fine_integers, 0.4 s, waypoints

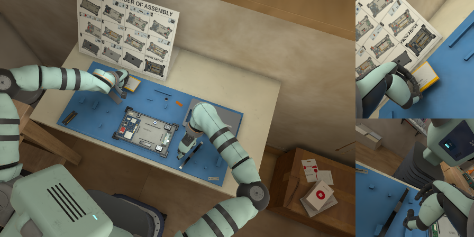R 446 -181 41, 2 -9 -100, -91 41 -5, 15, tips 14 20 90, 14 59 92, 5 36 62. L 620 164 34, 0 0 -100, -100 -2 0, 0, tips 15 -33 90, 16 -44 91, 6 -38 53. Base. Camera 197 -206 996, 35 10 -93, 36 -93 3
44564,-18070,4145,16839,-26105,1292,1493,1390,2014,9027,1399,5887,9150,523,3648,6193,61985,16381,3356,-22368,22031,-19,0,1463,-3339,9028,1625,-4358,9117,583,-3757,5281,0,0,0

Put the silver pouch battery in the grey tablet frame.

44540,-18132,4146,16844,-26114,1287,1507,1354,1992,9031,1363,5887,9141,522,3640,6194,50984,4588,3806,-23269,21122,-14,0,1651,-4428,8386,1800,-3433,8493,584,-3760,5270,21,1,0
